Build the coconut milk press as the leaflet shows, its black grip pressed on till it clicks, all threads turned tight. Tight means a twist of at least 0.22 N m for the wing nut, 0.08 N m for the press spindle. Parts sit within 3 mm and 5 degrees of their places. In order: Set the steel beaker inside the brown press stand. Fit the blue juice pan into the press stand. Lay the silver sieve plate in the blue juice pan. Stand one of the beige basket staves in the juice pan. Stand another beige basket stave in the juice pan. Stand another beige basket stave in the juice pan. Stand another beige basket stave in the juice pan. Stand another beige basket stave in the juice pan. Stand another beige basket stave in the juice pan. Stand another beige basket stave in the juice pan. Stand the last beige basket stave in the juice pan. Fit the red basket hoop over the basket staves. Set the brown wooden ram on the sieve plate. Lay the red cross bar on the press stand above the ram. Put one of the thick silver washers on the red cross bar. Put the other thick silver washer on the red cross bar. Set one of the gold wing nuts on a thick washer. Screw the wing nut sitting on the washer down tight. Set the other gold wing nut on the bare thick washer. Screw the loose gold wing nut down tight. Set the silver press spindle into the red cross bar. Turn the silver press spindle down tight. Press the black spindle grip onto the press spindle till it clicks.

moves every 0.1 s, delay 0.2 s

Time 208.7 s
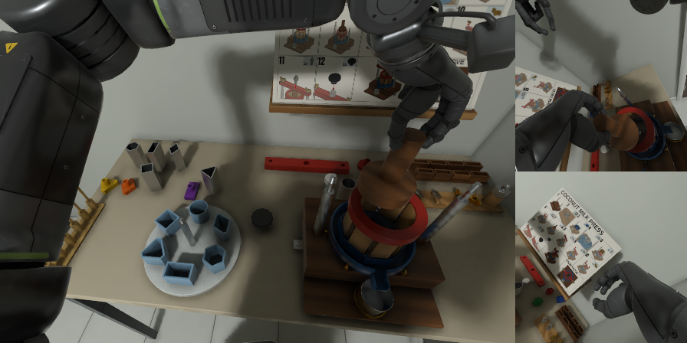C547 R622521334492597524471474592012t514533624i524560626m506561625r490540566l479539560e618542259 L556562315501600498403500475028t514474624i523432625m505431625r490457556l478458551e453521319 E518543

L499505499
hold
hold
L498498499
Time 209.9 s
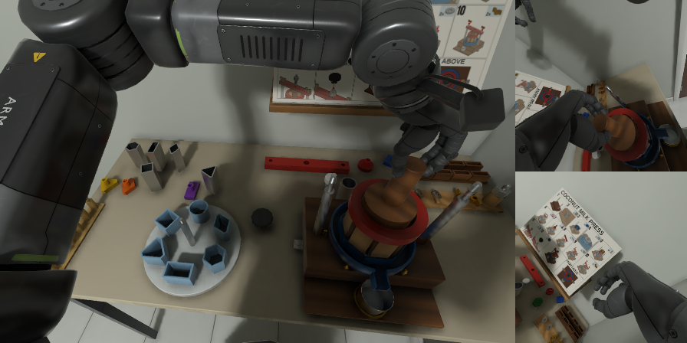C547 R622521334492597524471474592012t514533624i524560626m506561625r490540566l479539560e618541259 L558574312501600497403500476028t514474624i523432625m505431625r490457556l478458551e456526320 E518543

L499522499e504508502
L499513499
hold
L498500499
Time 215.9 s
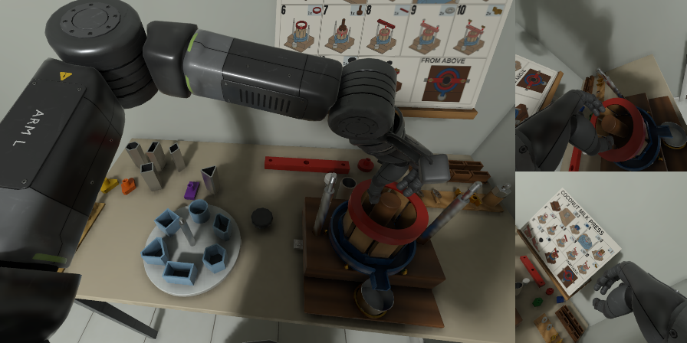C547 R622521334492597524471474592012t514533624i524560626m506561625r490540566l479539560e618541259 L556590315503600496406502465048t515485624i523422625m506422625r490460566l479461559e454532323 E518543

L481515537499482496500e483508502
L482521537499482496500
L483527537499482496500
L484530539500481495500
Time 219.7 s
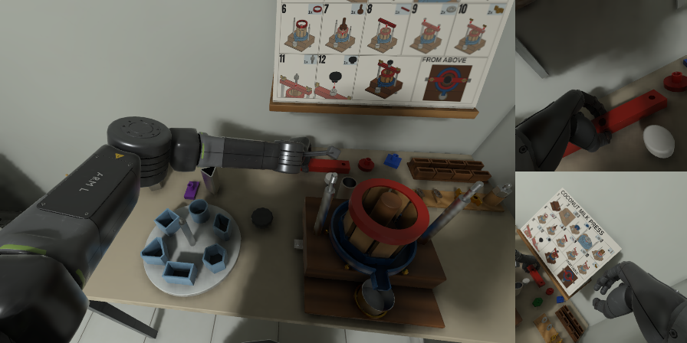C547 R622520334492597524471474592012t514533624i524560626m506561625r490540566l479539560e618541258 L535641381528595517489521403029t515475624i524431626m506432625r490460564l479461557e448573324 E518543

Ll500500498
Lr500500497l500500498
hold
L499494500r500499497l500499498
L499487499
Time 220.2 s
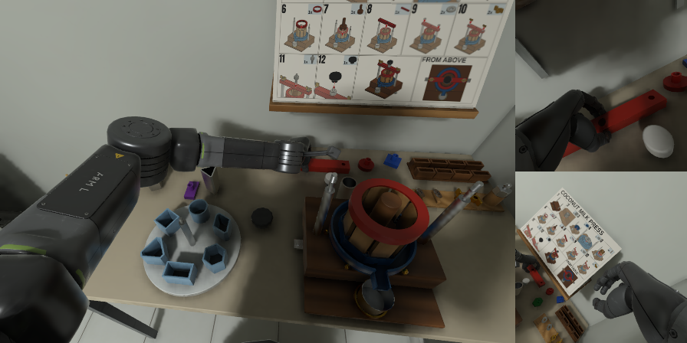C547 R622520334492597524471474592012t514533624i524560626m506561625r490540566l479539560e618541258 L535641381528595517489521403029t515475624i523431626m505432625r490460560l479460554e448573324 E518543

L499475495e496485503
L500464487500500499500r499499498l500499498e491478503
L500456476e489476503
L502455465499500499500e490478503
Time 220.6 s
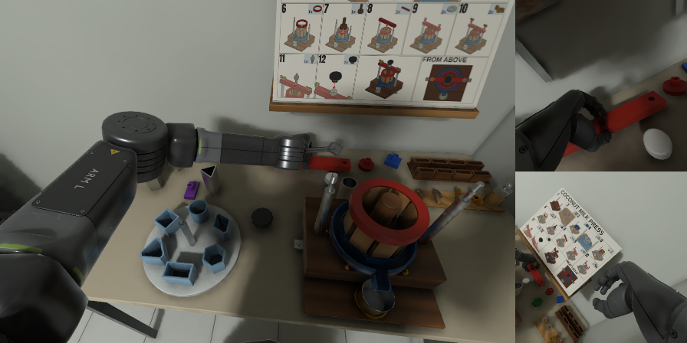C547 R622521334492597524471474592012t514533624i524560626m506561625r490540566l479539560e618541258 L535635379528595517489521403029t514476624i523432626m505433625r490459558l479459552e447571324 E518543

L504456459r500498499e492478502
L505458457e496479502
L506459459499501500500e500479501
L507461460e504480501
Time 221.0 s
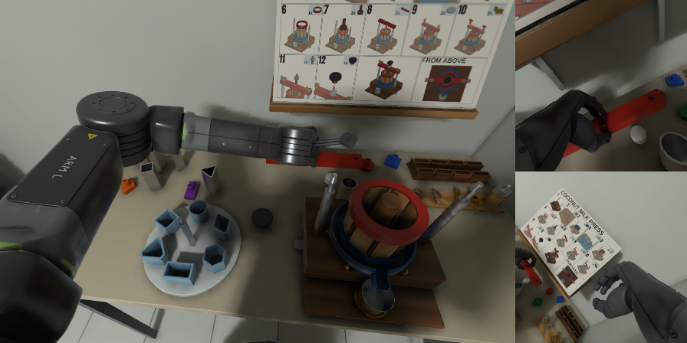C547 R622521334492597524471474592012t514533624i524560626m506561625r490540566l479539560e618542258 L536620366529594516489520403029t514476624i523432626m505433625r490458556l478458551e443562325 E518543

L509459462e509479500
L511457462499500500500e513477500
L513454463e517475499
L514454464t504466487m501515494e521475498
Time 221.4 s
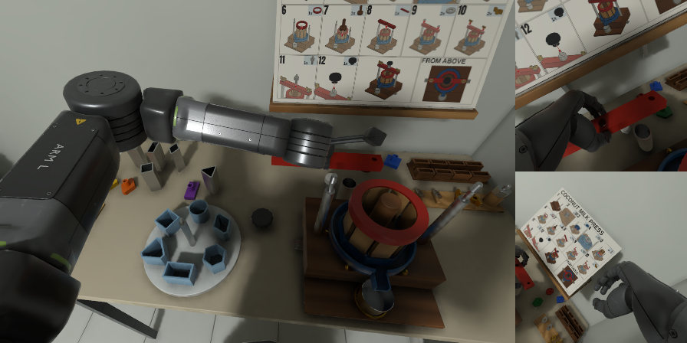C547 R622521334492597524471474592012t514533624i524560626m506561625r490540566l479539560e618542258 L539605351529595515489519403029t514476624i523432626m505433625r490457556l478458550e443554326 E518543

L516453464e522475497
L517453464e525473495
L518454464e527472493
L518456463501500500500e530474491
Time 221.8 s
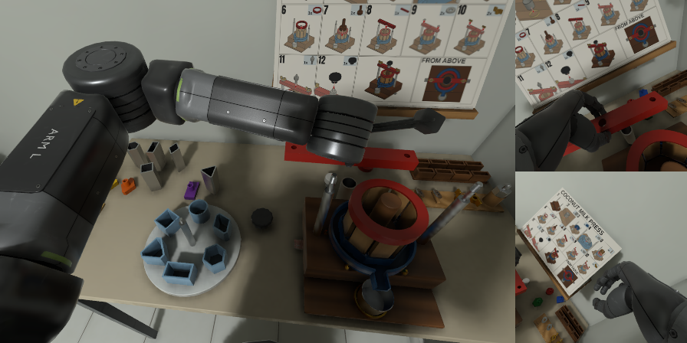C547 R622521334492597524471474592012t514533624i524560626m506561625r490540566l479539560e618541258 L546587337529595515489519402029t514476624i523432626m507433625r490457556l478458550e450544325 E518543

L518462461t504467487i498518494e531475490
L517469460
L514480464
L512491470
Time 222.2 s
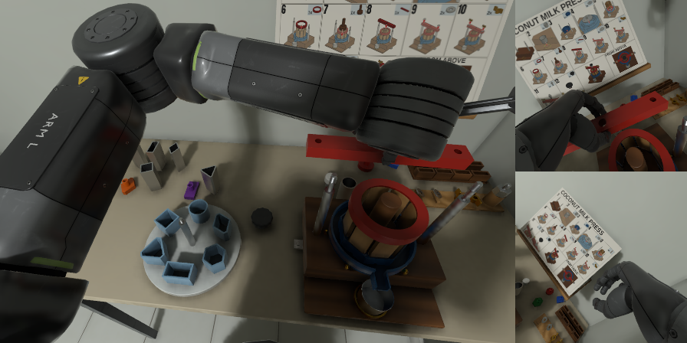C547 R622521334492597524471474592012t514533624i524560626m506561625r490540566l479539560e618541258 L553572323528595516489520403029t514476624i523432626m507433625r490457556l478458550e462534322 E518543

L507501480
L503507489t505466487
L499508496
hold
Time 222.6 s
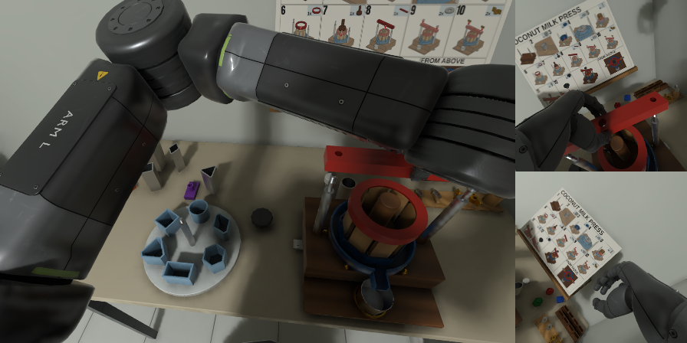C547 R622521334492597524471474592012t514533624i524560626m506561625r490540566l479539560e618541259 L558570312528595516489520403029t514476624i523433626m507433625r490457556l478458550e471531319 E518543

hold
hold
hold
L499498499499500500500
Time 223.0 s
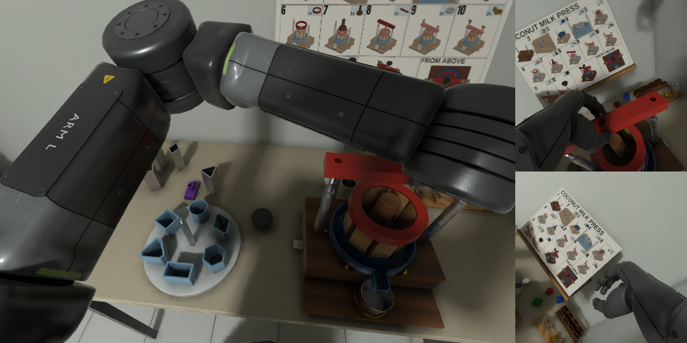C547 R622521334492597524471474592012t514533624i524560626m506561625r490540566l479539560e618541259 L558572312529595516489519403029t514476624i523433626m507433625r490457556l478458550e472532319 E518543

L499498500499499500500
L498498500499499500500
L498498500499498500500
L498498499498499500500
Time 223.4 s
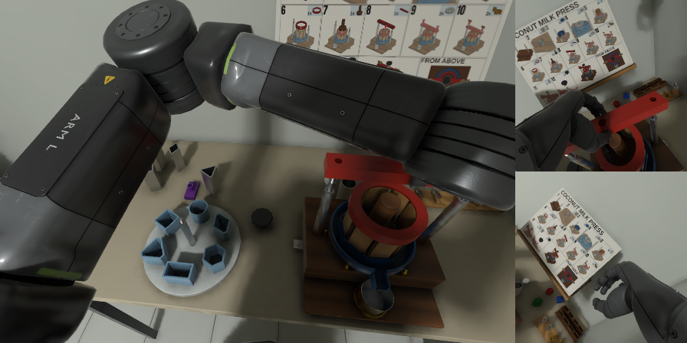C547 R622521334492597524471474592012t514533624i524560626m506561625r490540566l479539560e618541259 L558572312528595515489518402029t514476624i523433626m507433625r490457556l478458550e472532319 E518543

L499499499498499500500
L498500499499499500500
L498501499
L498502499
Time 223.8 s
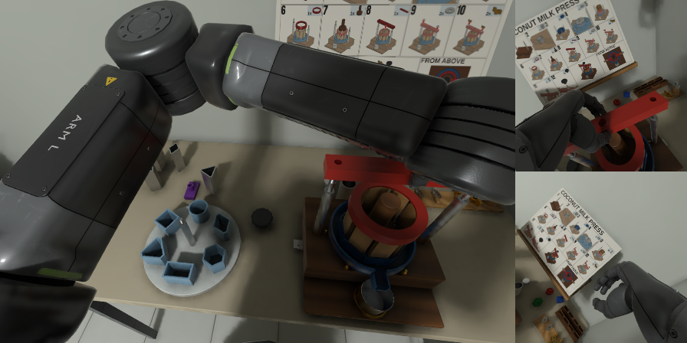C547 R622521334492597524471474592012t514533624i524560626m506561625r490540566l479539560e618541259 L558573312528595513491516402029t514476624i523433626m507433625r490457556l478458550e472533319 E518543

L499503499t506466487
L499503499
L498503499
L498503499e500500500
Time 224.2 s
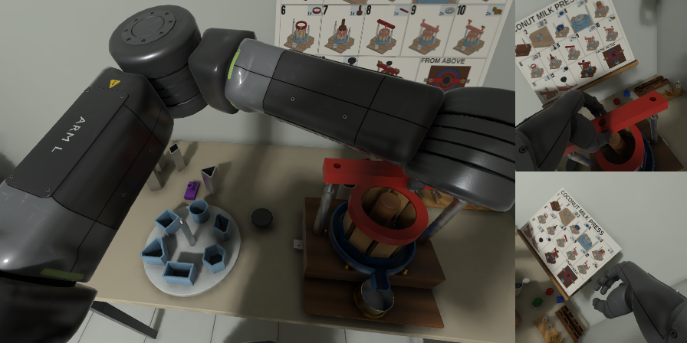C547 R622521334492597524471474592012t514533624i524560626m506561625r490540566l479539560e618541259 L558575312528595513491516402029t515476624i523433626m507433625r490457556l478458550e473534319 E518543

L498504499
L499503499
L499504499
L499503499
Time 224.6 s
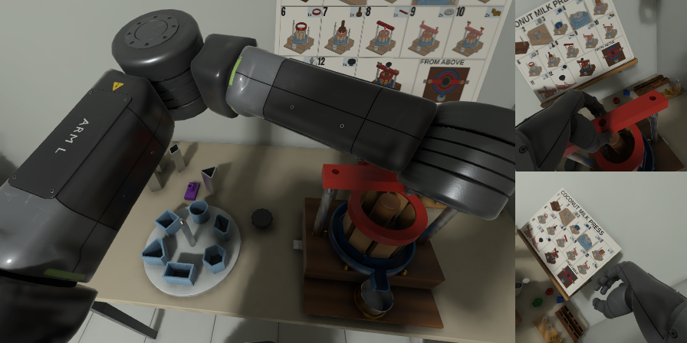C547 R622521334492597524471474592012t514533624i524560626m506561625r490540566l479539560e618542259 L558578312528595513491516402029t515476624i523433626m507433625r490457556l478458550e473535319 E518543

L498503499
L498503499
L498503499
L499503499
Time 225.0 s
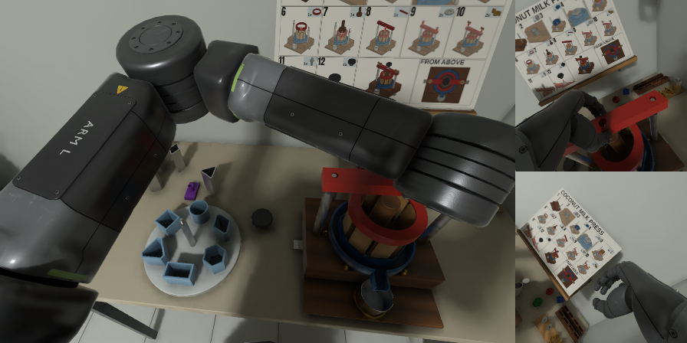C547 R622521334492597524471474592012t514533624i524560626m506561625r490540566l479539560e618542259 L558580312528595513491516402029t515476624i523433626m507433625r490457556l478458550e473536319 E518543

L499503499
L498503499
L498503499
L499503499
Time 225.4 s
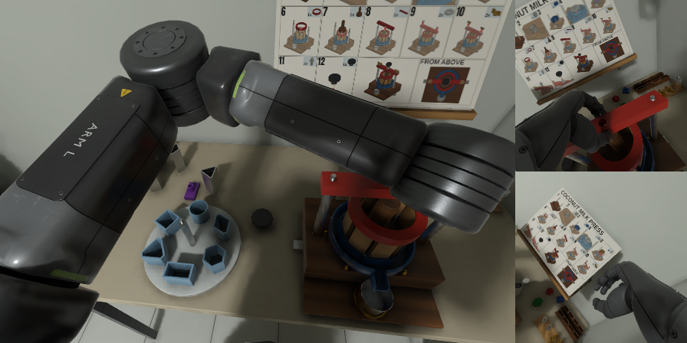C547 R622521334492597524471474592012t514533624i524560626m506561625r490540566l479539560e618542259 L558582312528595513491516402029t515476624i523433626m507433625r490457556l478458550e474537320 E518543

L499503499
L498503499
L498503499
L498502499
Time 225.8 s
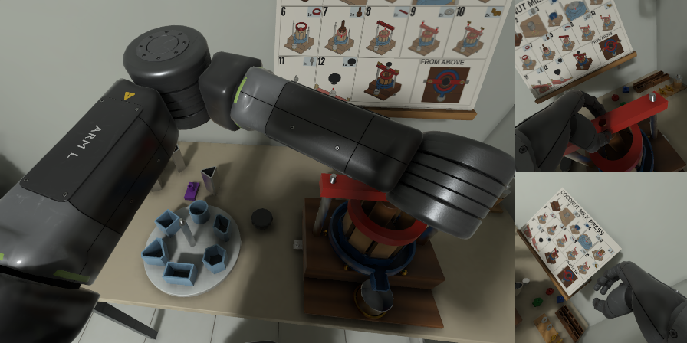C547 R622521334492597524471474592012t514533624i524560626m506561625r490540566l479539560e618542259 L558584312528595513491516402029t515476624i523433626m507433625r490457556l478458550e474539320 E518543

hold
hold
L499497499
hold
L499498499
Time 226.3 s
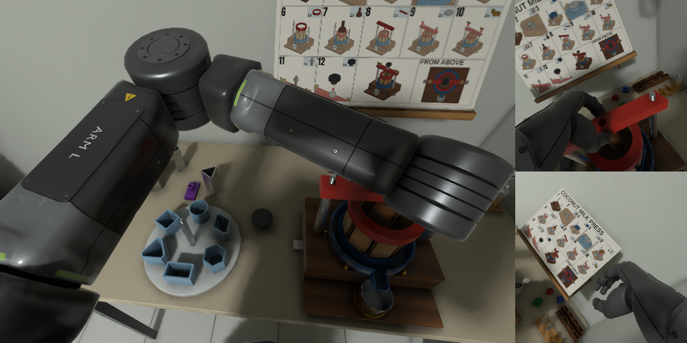C547 R622521335492597524471474592012t514533624i524560626m506561625r490540566l479539560e618542259 L558585312528595514491517402029t515476624i523432626m507433625r490457556l478458550e474539320 E518543

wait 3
L499499499t503481495i499509497m499508497
Lt501500500i500501500m500501500
Lt500501500i500499500m500499500
Lt500501500i500499500m500499500
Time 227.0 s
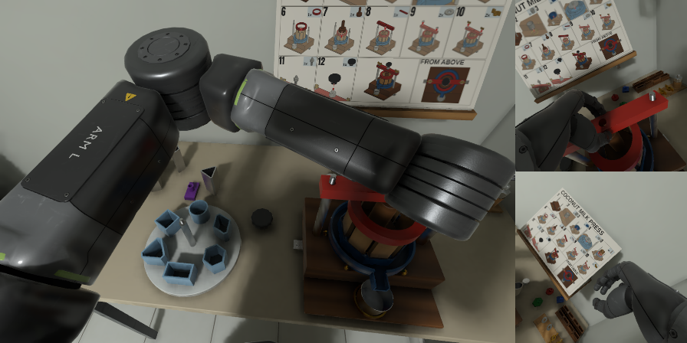C547 R622521334492597524471474592012t514533624i524560626m506561625r490540566l479539560e618542259 L558585312528595513491516402029t515476624i523432625m507432625r490457556l478458550e474539320 E518543

Lt500501500i500498500m500498500
Lt500502500i500498500m500497500
Lt500508500i500492500m500491500r500502504l500501503
Lt500505500i500494500m500493500
L498499500t500503500m500496500r500502507l501502506
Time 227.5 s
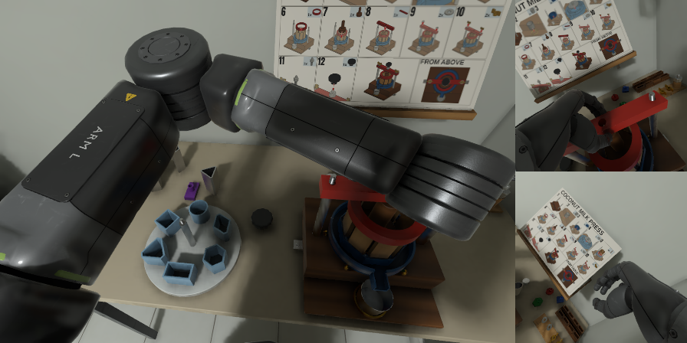C547 R622521334492597524471474592012t514533624i524560626m506561625r490540566l479539560e618542259 L558585312528595513491516402036t515480625i523429626m507429625r490457556l478458550e474539320 E518543

Lt500499500l500501503
Lr500500503
Lm499501500r500500502l500500502
Lr500500502
